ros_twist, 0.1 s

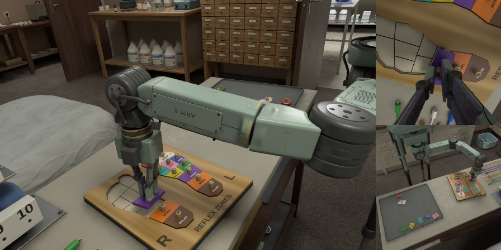R 651 392 75, 0 0 -100, -99 -12 0, 10. Base. Camera 313 778 503, 43 -77 -47, -89 -46 -7

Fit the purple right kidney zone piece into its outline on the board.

twist: {linear: {x: 0.004, y: -0.002, z: -0.040}, angular: {x: 0.00, y: 0.00, z: -0.09}}
gripper: {position: 0.000}
cmd_vel: {linear: {x: 0.000, y: 0.000}, angular: {z: 0.00}}
